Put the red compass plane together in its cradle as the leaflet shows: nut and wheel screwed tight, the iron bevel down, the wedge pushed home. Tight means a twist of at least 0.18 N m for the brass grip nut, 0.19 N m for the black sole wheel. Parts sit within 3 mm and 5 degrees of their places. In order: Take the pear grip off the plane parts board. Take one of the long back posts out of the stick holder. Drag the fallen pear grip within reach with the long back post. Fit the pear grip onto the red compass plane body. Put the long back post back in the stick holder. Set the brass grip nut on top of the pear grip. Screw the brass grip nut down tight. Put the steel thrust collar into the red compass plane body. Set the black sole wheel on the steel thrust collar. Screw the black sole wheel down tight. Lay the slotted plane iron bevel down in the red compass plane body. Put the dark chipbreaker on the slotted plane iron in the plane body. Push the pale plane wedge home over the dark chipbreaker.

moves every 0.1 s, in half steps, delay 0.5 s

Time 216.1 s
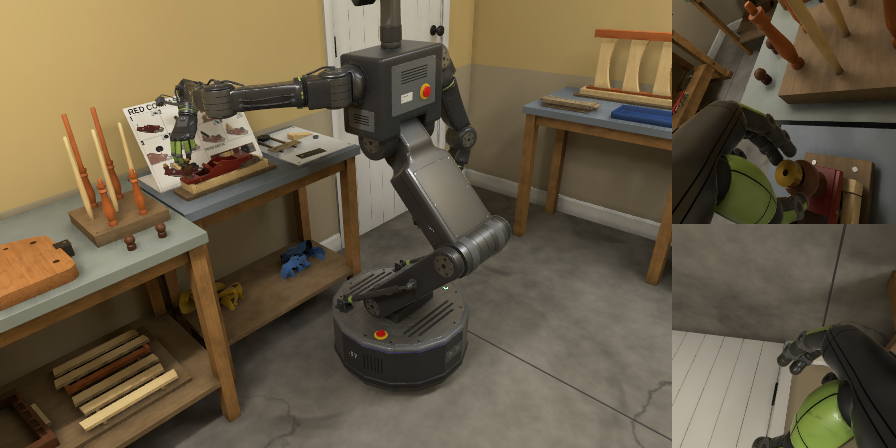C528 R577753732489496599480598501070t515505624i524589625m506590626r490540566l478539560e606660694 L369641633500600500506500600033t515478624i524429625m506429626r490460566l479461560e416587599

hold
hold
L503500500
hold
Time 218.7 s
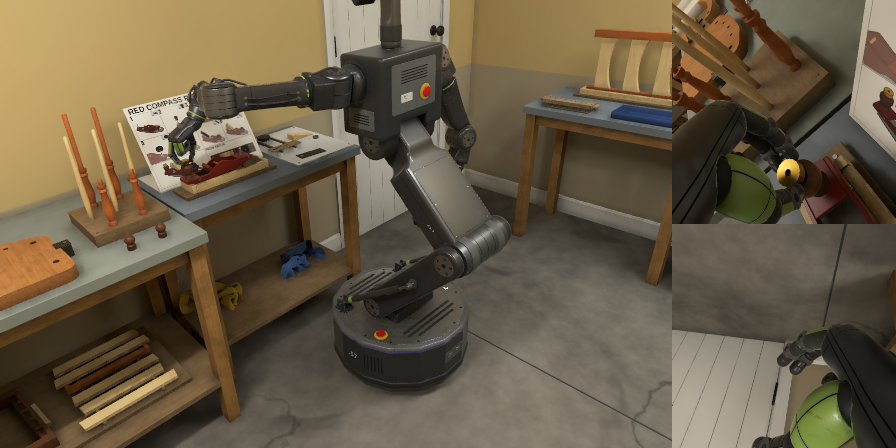C528 R577753732489496599480598502070t515505624i524589625m506590626r490540566l478539560e605659694 L370642633500600499588500548018t515469624i524435626m506437625r490460560l479460554e421583578

L502496504502584497500t502488497i498508498r499499499l500499499
L502496504502580497500
L502494504501578498500
L503494502501578498500
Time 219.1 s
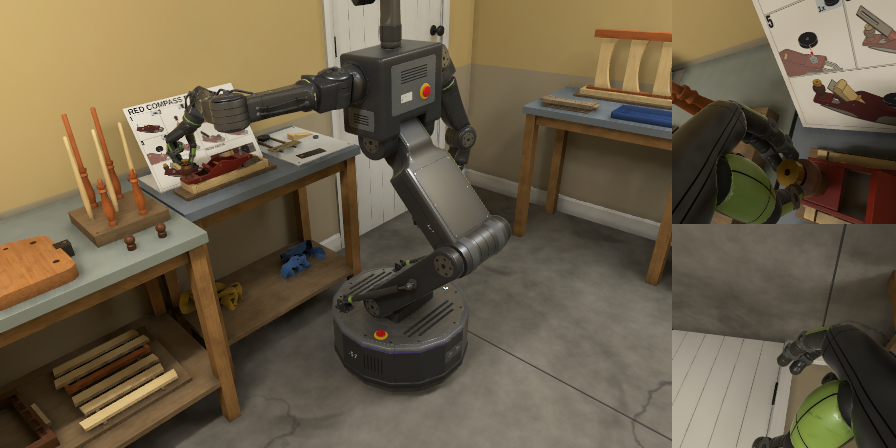C528 R577753732489496599479598502070t515505624i524589625m506590626r490540566l478539560e605659694 L370641632500600499598500478018t514469624i524436626m505436625r490459557l479460552e430586562

L502496501502578497500
L502496501501584498500
Re502500501 L503494502501588498500e462484557
L503494502501564498500
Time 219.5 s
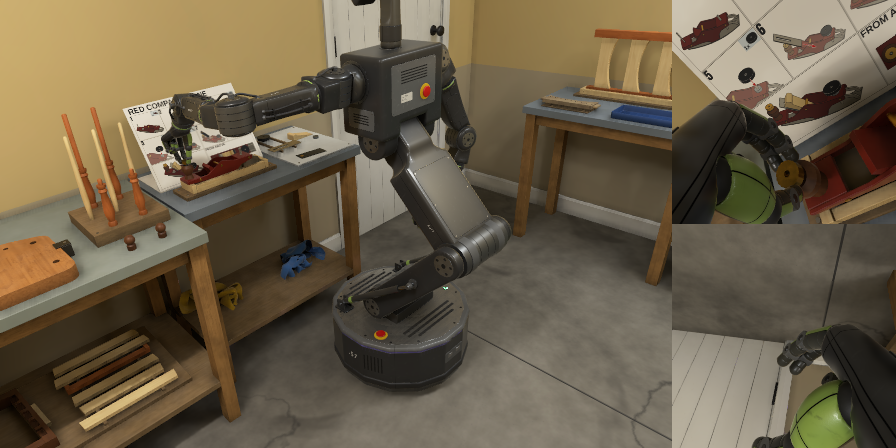C528 R577753732489496599479598502070t515505624i524589625m506590626r490540566l478539560e605659694 L370641632500600499566500425018t514470624i524436625m505437625r490458556l478458551e434588557

L502492504500528500500
L503494502
hold
L502498501
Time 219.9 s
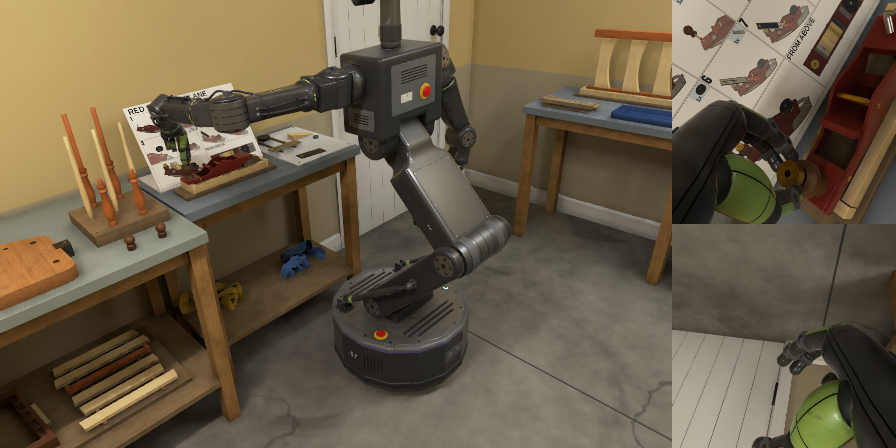C528 R577753732489496599480598502070t515505624i524589625m506590626r490540566l478539560e605659694 L370642632500600500503500400018t514470624i523437625m505437625r489458556l478458551e427586565

hold
hold
hold
hold
